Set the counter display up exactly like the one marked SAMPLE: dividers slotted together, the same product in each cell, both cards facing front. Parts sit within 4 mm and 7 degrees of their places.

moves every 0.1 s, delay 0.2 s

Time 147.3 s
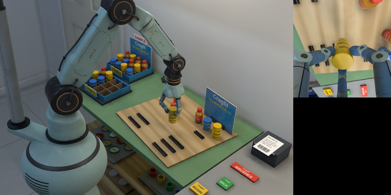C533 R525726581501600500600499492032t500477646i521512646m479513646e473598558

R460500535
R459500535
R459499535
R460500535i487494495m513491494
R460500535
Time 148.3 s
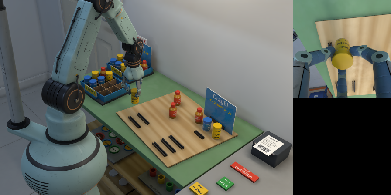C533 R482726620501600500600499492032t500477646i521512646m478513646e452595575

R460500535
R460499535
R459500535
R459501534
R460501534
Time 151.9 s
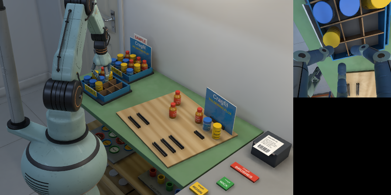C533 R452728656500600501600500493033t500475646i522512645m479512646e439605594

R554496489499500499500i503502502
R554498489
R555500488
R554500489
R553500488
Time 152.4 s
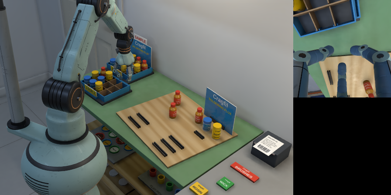C533 R481726649500600500600500493036t500474647i523513647m478513646e452606590

R554500488
R554500489
R554500489
R554501488
R554502488
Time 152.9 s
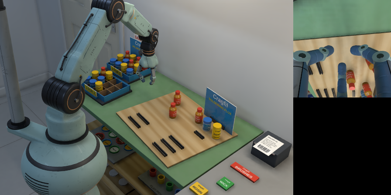C533 R510726642500600500600500493037t500473647i523513647m478513646e467612587

R553502489
R551504489
R541508491
R529511494500500500500
R514507497
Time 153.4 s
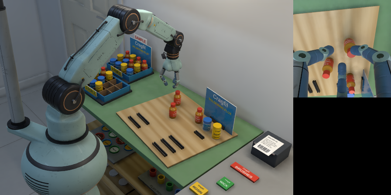C533 R537728635500600500600500493037t500473647i523513647m478513646e481623584

hold
hold
hold
R501511501
R502522501
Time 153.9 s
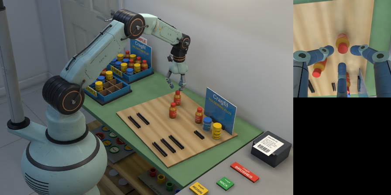C533 R541730634500600500600500493037t500473647i523513647m478513646e483625584

R501522501
R500515501
hold
R500502500
hold
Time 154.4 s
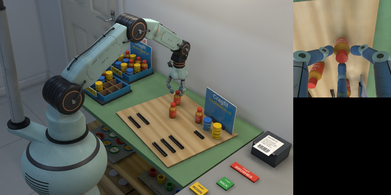C533 R541738635500600500600500493037t500473647i523513647m478513646e485630586

Rt500512500i490494500m510494500
hold
Rt500509500i492495500m507496500
Rt500503498i496497497m505497497
Rt500506496i492495495m509495495
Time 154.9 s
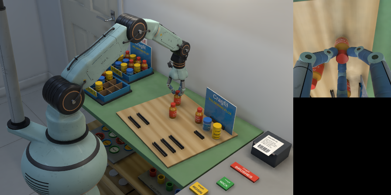C533 R541738635500600500600500493021t500482648i516509648m483510648e485630586

Rt500507495i491495494m510494494
Ri492496496m509494495
Rt500507497
Rm508494496
hold
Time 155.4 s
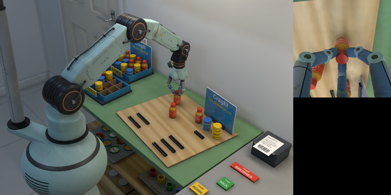C533 R541739635500600500600500493019t500482646i515508646m485509646e485630586

hold
R500494500
R499486500
R493478502
R485474505
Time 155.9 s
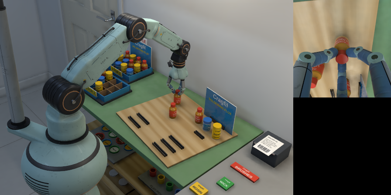C533 R541736635500600500600500493019t500482646i515508646m484509646e485629586

R472476510t500508497i491496496m510493495
R460481514t500509496i490495495m511492494
R453487516t500510495i489494494m512492493
R451491516
R451495516
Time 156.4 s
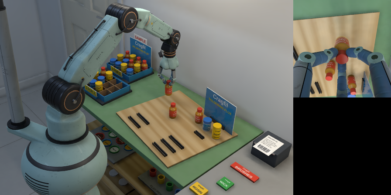C533 R525725641500600500600500493019t500483646i515509646m484509646e474617586

R451497516
R450498517
R450499517
R451500517
R450500516
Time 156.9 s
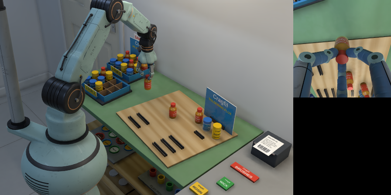C533 R498723651501600500600499493019t500483646i515509646m484509646e460611590

R451500516
R451500517
R451500517
R450501516
R451503516m512491493
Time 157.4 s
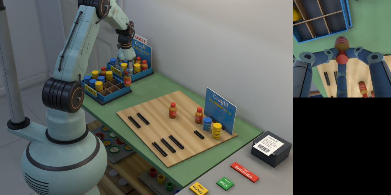C533 R471723661501600500600499493019t500483646i515509646m484509646e447609595

R452504516
R463508512
R475510508
R488507504
R497502501
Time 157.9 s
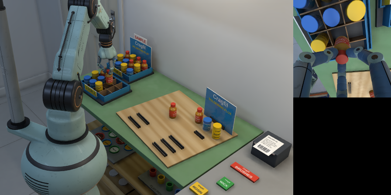C533 R449726668501600500600499493019t500483646i515508646m484508646e437612600

hold
hold
R499509500
R499518500
R499521500
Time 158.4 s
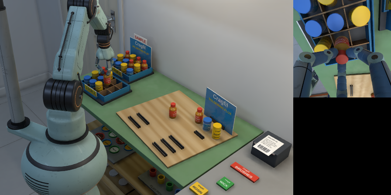C533 R449728668500600500600500493019t500483646i515508646m484508646e437613601

R500520500
R500516500
R500511500t500507497i492495497m509493495
R500505500t500503499i497498499m503498498
Rt500499500i501501500m499501500
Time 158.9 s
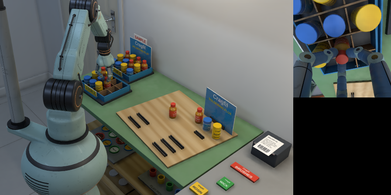C533 R448738668500600500600500493019t500482646i515508646m484508646e438618604

Rt500497500i503502500m497502500
Rt500496500i503502500m497502500
hold
Rt500498500i502501500m498501500
Rt500498500i502501500m498501500
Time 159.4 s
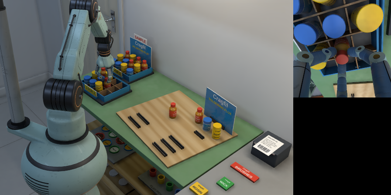C533 R448738668500600500600500493027t500478646i518511646m481511646e438618604

hold
Ri502501500
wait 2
R500494500
R501487499t500497500i502501500m498502500
R505478496
R513472491
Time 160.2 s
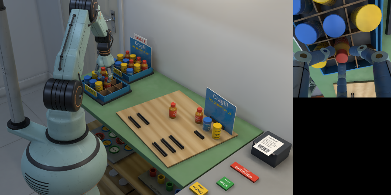C533 R448736668500600500600500493033t500476646i521512646m479512646e437616603

R526476483
R538485474499501500500
R544493470
R546498469
R546500469
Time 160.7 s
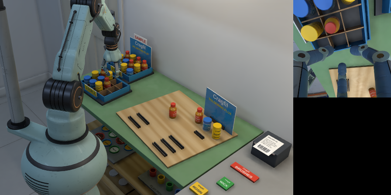C533 R464726657500600500600500492037t500473646i523513646m477513646e444607594

R545500469
R546500469
R546500469
R545500469
R545500469
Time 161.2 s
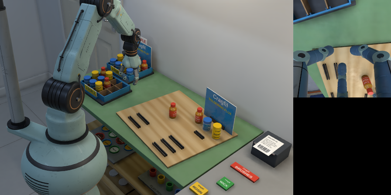C533 R488726640500600500600500492037t500473646i523513646m477513646e456604585

R546500469
R545500469
R545501469
R546502469
R546503469
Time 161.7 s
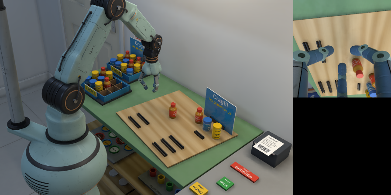C533 R512726622500600500600500492037t500473646i523513646m477513646e467604577

R544504470
R534508476
R523510484
R512507492
hold
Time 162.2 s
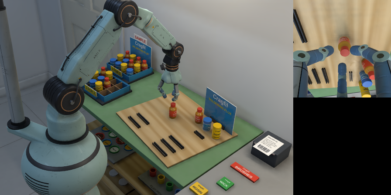C533 R532729608499600500600501492037t500473646i523513646m477513646e478609571

hold
hold
R500511500
R500522501
R500522501
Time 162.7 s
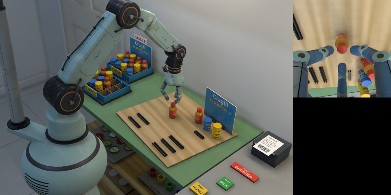C533 R533731607500600500600500492037t500473646i523513646m477513646e480610571

R500515501
R500507500
R500503499
hold
Rt500505500i496498500m504497500
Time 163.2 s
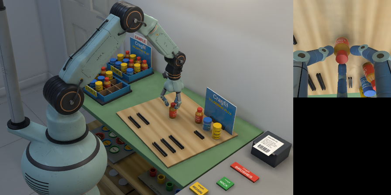C533 R533738607500600500600500492037t500473646i523513646m477513646e482614573

Rt500511500i490495500m509494500
Rt500511500i490495500m509494500
Rt500501500i499499500m501499500
Rt500503498i496497497m506497497
Rt500507496i491494494m511494494
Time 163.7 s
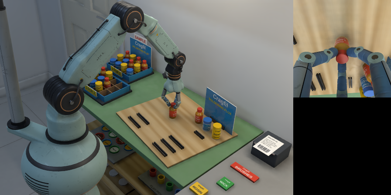C533 R533738607500600500600500492021t500482647i516510647m483509647e482614573

Rt500507497i492495496m509495496
hold
Ri492497497
hold
hold
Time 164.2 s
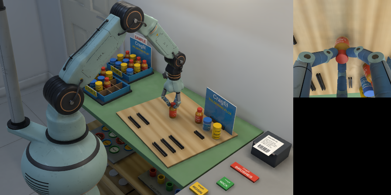C533 R533738607500600500600500492019t500482646i515508646m484509646e482614573

R500493500
R499486501
R494478505
R487473511
R476475521t500507497i491495495m510494495
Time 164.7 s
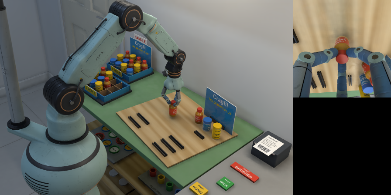C533 R532733608500600500600500492019t500482646i515509646m484509646e480611572

R466481530t500508496i489494494m511494494
R462487536m512493493
R460492536
R460496536m512494494
R460498536
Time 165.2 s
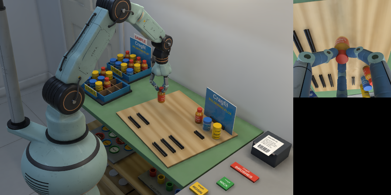C533 R515724624500600500600499492019t500483645i515509645m485508646e468605577

R460499536
R460499536
R460499536
R460500536501500501500
R460500536
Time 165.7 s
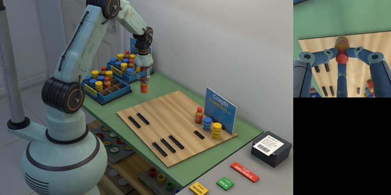C533 R494723644500600499600499492019t500483645i515508645m485509646e458606587

R460500536
R460501536
R460501536
R460502535
R462504533
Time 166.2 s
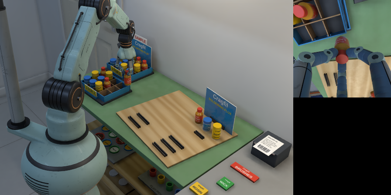C533 R472723665500600499600500492019t500483645i515508645m485509646e448612597

R470508527
R479510519
R490507510
hold
hold
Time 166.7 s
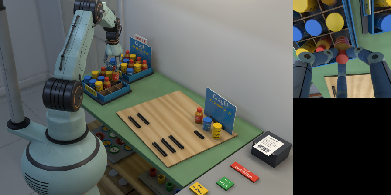C533 R459727678500600499600500492019t500483645i515508645m485509646e442620605

hold
R501509499
R501518498501499500500
R500521499
R500520500
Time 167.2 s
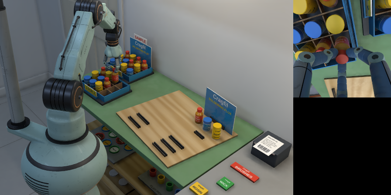C533 R459731677500600500600500493019t500483645i515508645m485509646e442621606

R500516500
R500511500t500506497i492496496m509495495
R500505500t500502499i497498499m503498499
Rt500499500i501501500m499501500
Rt500497500i503502500m497502500
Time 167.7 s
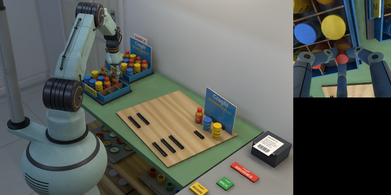C533 R459738677500600501600500493019t500482645i515509645m484509646e443625608

Rt500497500
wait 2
Rt500499500i501501500m498501500
Rt500498501i502501501m498501501
Rt500498501i502501501m498501501
Rt500498501i502501501
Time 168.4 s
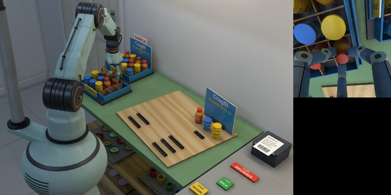C533 R459738677500600501600500493030t500477646i520511646m480511646e443625608

R500499500
R500494500
R501488499t500494500i505503500m495503500
R506480494t500489500i510506500m490506500
R514475488499499500500
R526476480499496500500
R536481472499494500500
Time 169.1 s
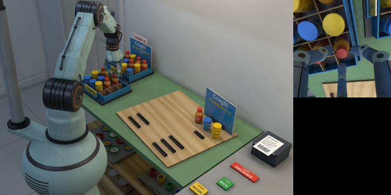C533 R461732676500600501600500493046t500469647i527515647m474515647e444619604

R540488468500493500500
R542493466500493500500
R542496466499493500500
R542498466499493500500
R543499466499493499500
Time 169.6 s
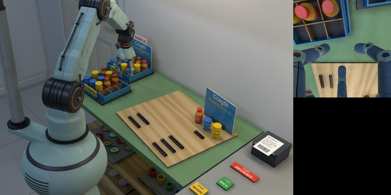C533 R480724659500600501600500505054t500465647i530518647m470517647e453610593

R542500466499493499500
R542499466500493500500
R542500466500493500500
R542500466499493499500
R542500466499494499500
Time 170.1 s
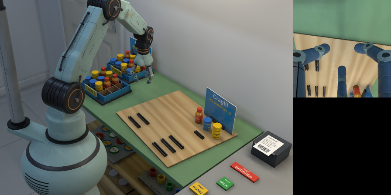C533 R503723640499600501598501519054t500465647i530518647m470517647e464607583

R542500466499494499500
R542501466499493499500
R542501466500493500500
R542500466500493500500
R543499466499493499500
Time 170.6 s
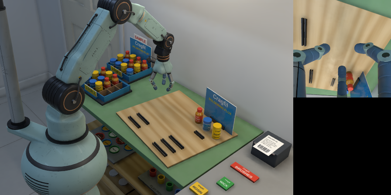C533 R525724621500600500595500531054t500465647i530518647m470517647e474608575

R542500466499493499500
R542501466500493499500
R542502466500493499500
R542504466499493500500
R542506466499493500500
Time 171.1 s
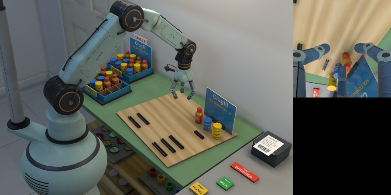C533 R548724601500600501590500544054t500465647i530518647m470517647e486613566

R541511467500494499500
R538515469500494499500
R527520478499496499500
R515522488499498499500
R506515496
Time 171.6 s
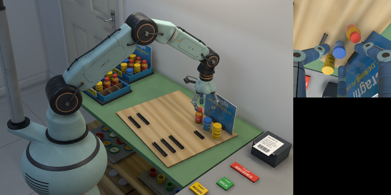C533 R569729583499600500584500554054t500465647i530518647m470517647e499624559

R501505499
hold
hold
R499508500
R499516499
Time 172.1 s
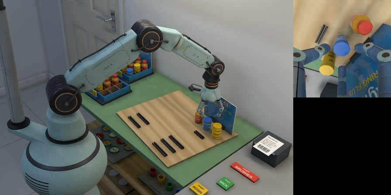C533 R571734581500600500583500555054t500465647i530518647m470517647e500627559

R499519499
R500517500
R500513500
R500509500
R500505500
